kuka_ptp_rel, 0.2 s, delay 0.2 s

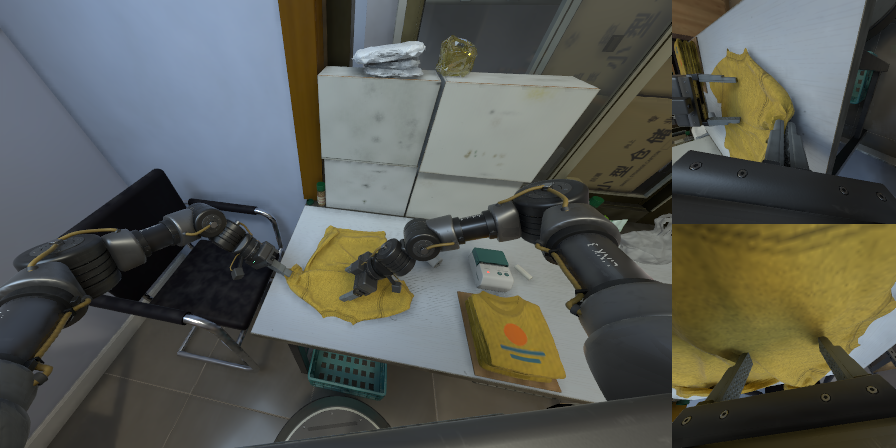R joints 80 31 -118 107 -24 -14 80, 485 -76 18, 17 55 -82, -96 29 0, 90. L joints 69 31 -89 75 -55 27 108, 530 111 35, -21 -68 -70, 37 61 -70, 3. Torso joints 701. Base. Camera 130 -8 649, 70 -7 -71, -9 -100 0

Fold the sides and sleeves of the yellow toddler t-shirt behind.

L: PTP_REL {A1 0.29, A2 -0.34, A3 -0.38, A4 -0.16, A5 -0.20, A6 -0.92, A7 -0.03}
L: GRIP(18.3)
